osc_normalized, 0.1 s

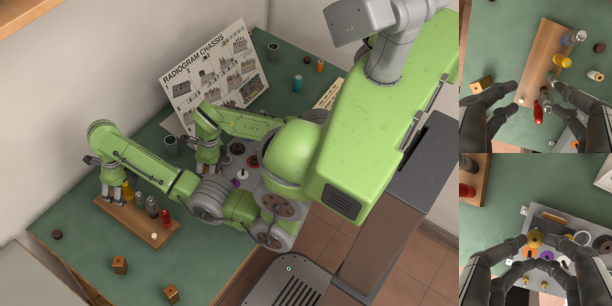R 411 52 148, 0 0 -100, 35 -94 0, 18, tips 19 -18 146, 18 17 146, -18 6 142, -18 -6 142. L 551 282 184, 0 -1 -100, 33 -94 0, 50, tips 18 33 147, 18 -33 147, -18 -33 147, -18 33 147. Base. Camera -115 659 1341, 35 -47 -81, -79 -61 1

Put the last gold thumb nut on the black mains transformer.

[0.007, -0.003, -0.016, 0.005, 0.005, 0.000, 0.95, 0.000, 0.000, 0.000, 0.000, 0.000, 0.000, 0.000, 0.000, 0.000, 0.000, 0.000, 0.000, 0.000, 0.000, 0.000, 0.000, 0.000, 0.000, 0.20, 0.000, 0.000, 0.000, 0.000, 0.000, 0.000, 0.000, 0.000, 0.000, 0.000, 0.000, 0.000, 0.000, 0.000, 0.000]
